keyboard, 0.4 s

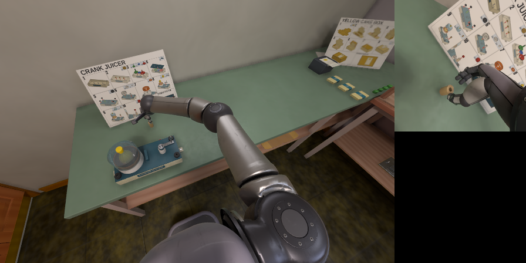R -256 571 478, 0 100 -1, -61 1 80, 34, tips 13 16 104, 20 62 105, 5 62 105, -8 34 55. Base. Head -22 55. Camera 633, 0 82 57, 100 0 0

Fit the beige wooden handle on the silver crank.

> d1 f5 w1
